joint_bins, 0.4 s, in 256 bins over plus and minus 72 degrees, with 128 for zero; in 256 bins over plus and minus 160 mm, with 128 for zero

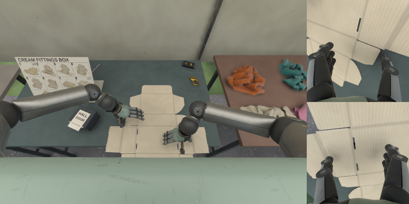R joints 37 39 -80 109 -73 -44 60, 318 -136 837, 0 5 -100, 3 100 5, 126, tips 0 -75 145, 23 74 147, 0 74 147, -23 74 147. L joints 50 45 -87 95 -48 -13 46, 442 132 848, 2 -39 -92, -16 91 -39, 116, tips 0 65 148, 23 -68 148, 0 -68 148, -23 -68 148. Torso joints 903. Base. Head 0 60. Camera 121 0 1613, 50 0 -87, 0 -100 0

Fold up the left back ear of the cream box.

126 125 119 127 135 122 129 255 128 128 128 128 128 128 128 128 128 128 128 128 116 141 136 126 148 152 126 231 128 129 126 128 130 126 128 130 126 128 130 126 127 128 128 128 128 128
